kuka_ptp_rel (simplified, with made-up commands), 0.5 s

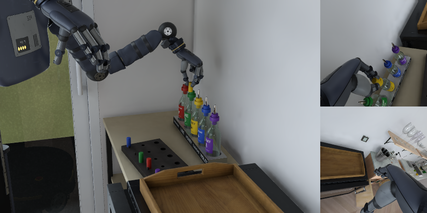R joints -7 133 23 126 101 -51 57, 456 -255 565, 0 0 -100, 100 0 0, 96, tips 15 -12 123, 21 106 124, 4 106 125, -13 107 122, -28 104 102. L joints 7 32 35 96 39 -86 -21, 460 549 271, -1 -1 -100, -100 -9 1, 7, tips 15 -33 125, 24 -54 126, 6 -56 125, -10 -43 56, -22 -42 51. Torso joints 898. Base. Camera 939 -1048 819, -33 87 -36, 93 36 0

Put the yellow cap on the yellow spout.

R: PTP_REL {A1 0.02, A2 -0.05, A3 -0.04, A4 0.00, A5 -0.01, A6 0.00, A7 -0.04}
L: PTP_REL {A1 4.92, A2 2.19, A3 -2.37, A4 -5.73, A5 -3.21, A6 1.70, A7 2.62}
L: GRIP(0.0)
